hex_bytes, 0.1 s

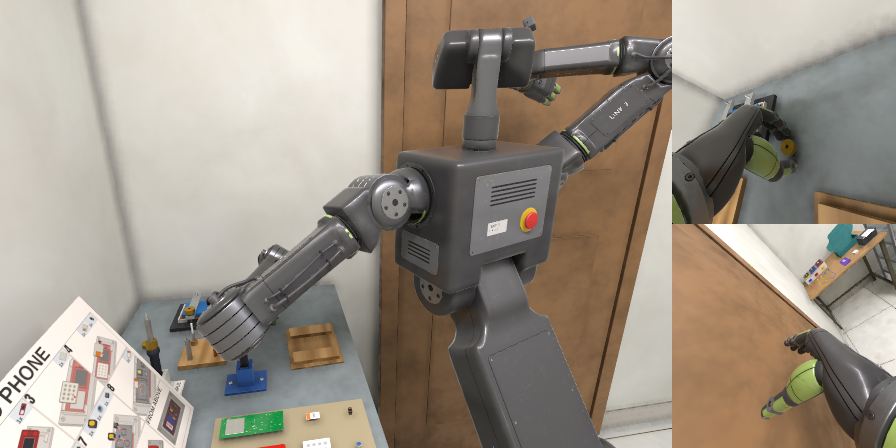R 516 -8 1127, 9 14 99, 97 20 -12, 96, tips 15 -12 123, 21 106 124, 4 106 125, -13 107 122, -28 104 102. L -195 560 922, -1 100 -1, 63 0 -77, 36, tips 15 -21 124, 24 -73 125, 6 -73 125, -10 -40 66, -21 -39 59. Base. Camera 578, -1 32 95, 100 2 0

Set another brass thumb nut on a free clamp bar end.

8008008008008008000008008008008008008008008008008008008008008008008008068088008008009F8800800800800800800800800800800800800800800800800800800
